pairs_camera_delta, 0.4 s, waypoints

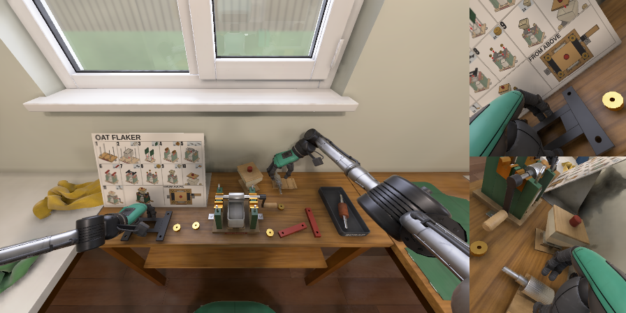R 202 90 706, 3 76 65, -100 1 4, 41, tips 15 19 124, 24 75 125, 6 75 125, -10 40 66, -21 39 59. L -318 248 573, 1 73 68, 0 68 -73, 49, tips 15 -15 124, 24 -79 126, 6 -79 125, -10 -43 56, -22 -42 51. Head 0 38. Camera 585, 0 -75 -66

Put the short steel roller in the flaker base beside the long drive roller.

R: position x=-1 y=+18 z=+17 rotation rx=+0.1 ry=+0.0 rz=+0.0 grip=+1 thumb thumb_x=+0 thumb_y=-1 thumb_z=+0 index index_x=+0 index_y=+0 index_z=+0 middle middle_x=+0 middle_y=+0 middle_z=+0 ring ring_x=+0 ring_y=+0 ring_z=+0 little little_x=+0 little_y=+0 little_z=+0 | L: position x=+0 y=+0 z=+0 grip=-15 thumb thumb_x=+2 thumb_y=-23 thumb_z=-4 index index_x=-1 index_y=+11 index_z=-2 middle middle_x=+0 middle_y=+12 middle_z=-3 ring ring_x=+0 ring_y=+0 ring_z=+0 little little_x=+0 little_y=+0 little_z=+0 | head pan=-0.1 tilt=+0.0
